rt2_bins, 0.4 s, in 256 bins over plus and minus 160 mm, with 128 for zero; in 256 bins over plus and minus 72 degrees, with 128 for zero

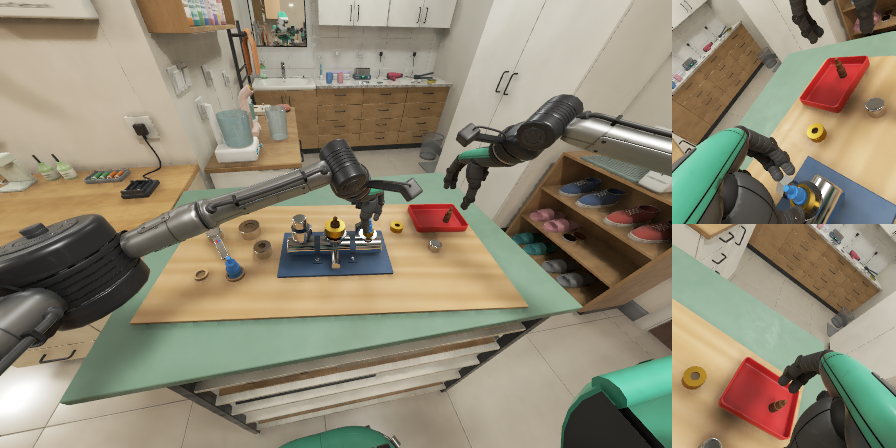R 509 -395 1036, 1 0 -100, 98 -19 1, 68, tips 15 5 124, 24 88 125, 7 88 125, -10 41 66, -21 39 60. L 502 -179 988, 3 -8 -100, -79 61 -7, 33, tips 15 -23 124, 24 -69 125, 6 -71 125, -10 -41 59, -22 -41 53. Base. Head -11 36. Camera 127 -17 1333, 73 -16 -67, -19 -98 2

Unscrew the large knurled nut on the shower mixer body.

0 128 160 132 128 128 110 75 128 128 128 128 128 128 128 128 128 128 128 128 128 128 128 129 151 163 129 128 128 99 128 133 128 128 122 128 128 124 128 128 128 131 128 128 130 128 128 128 128 128
